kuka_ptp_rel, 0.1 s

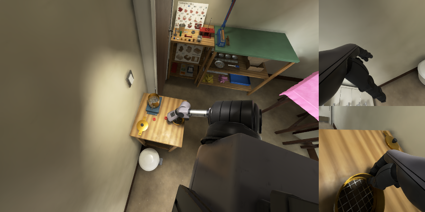R joints -37 32 101 55 -40 -51, 196 -387 26, -9 -8 -99, 75 65 -12, 0, tips 15 41 124, 21 52 126, 5 51 125, -11 40 61, -27 37 55. L joints -56 0 131 -14 -39 22, 170 295 165, 0 0 -100, -97 -25 0, 96, tips 15 12 123, 26 -105 124, 5 -106 125, -16 -106 122, -40 -102 103. Torso joints 781. Base. Head -67 63. Camera 184 -58 944, 17 -41 -89, -92 -39 0

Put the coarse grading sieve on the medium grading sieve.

R: PTP_REL {A1 -0.81, A2 1.05, A3 1.57, A4 -0.42, A5 0.01, A6 1.74}
R: SET_ring({ring_x 0.0, ring_y 1.0, ring_z -1.0})
R: SET_little({little_x 0.0, little_y 0.0, little_z -1.7})
L: PTP_REL {A1 0.02, A2 -0.05, A3 -0.01, A4 0.01, A5 0.00, A6 -0.05}
